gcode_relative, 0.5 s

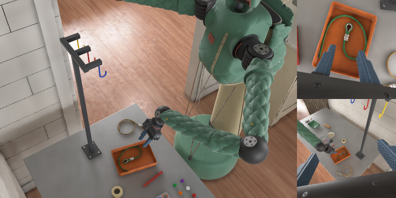R 576 -167 798, 51 70 -50, 85 -49 18, 110. L 699 232 153, 53 0 -85, 0 -100 0, 40. Camera 1143 1115 1672, -30 -57 -76, -90 43 3

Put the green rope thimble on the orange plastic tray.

M2
